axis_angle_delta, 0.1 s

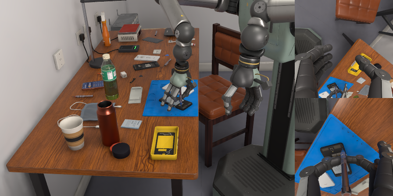R 466 -95 59, 2 -9 -100, 98 18 0, 5, tips 0 -13 129, 23 81 144, 0 10 131, -23 81 144. L 472 292 216, 18 0 -98, 98 -2 18, 52, tips 0 36 145, 23 -34 146, 0 -34 146, -23 -34 146. Base. Camera 1056 971 770, -33 -80 -49, -90 42 -8

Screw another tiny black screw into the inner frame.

right position: -0.1 0.0 0.0; rotation: -0.22 0.55 0.81 0.2; gripper: 0.0; thumb: 0.0 2.2 -1.7; index: 0.0 0.1 0.0; middle: 0.0 -3.3 -3.1; ring: 0.0 0.1 0.0
left position: 0.0 0.0 0.0; gripper: 5.2; thumb: 0.0 0.0 0.0; index: 0.0 0.0 0.0; middle: 0.0 0.0 0.0; ring: 0.0 0.0 0.0
base: 0.0 0.0 0.0
